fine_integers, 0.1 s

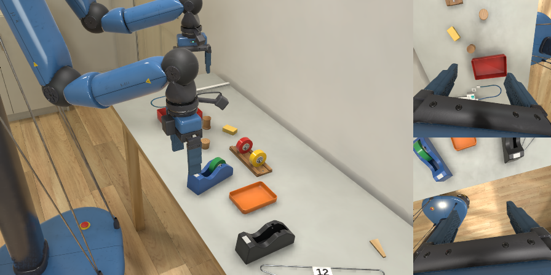R 432 -453 1040, 4 -3 -100, 19 -98 4, 94. L 553 41 1034, 3 -3 -100, -100 7 -3, 94. Base. Camera 296 -1162 1578, 21 80 -56, 97 -24 2
43240,-45253,104014,30943,2974,603,9400,55345,4074,103365,21451,-22912,705,9400,0,0,0

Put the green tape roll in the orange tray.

43154,-45241,104036,30939,2974,629,9400,55261,4086,103391,21458,-22920,726,9400,-36,5,2
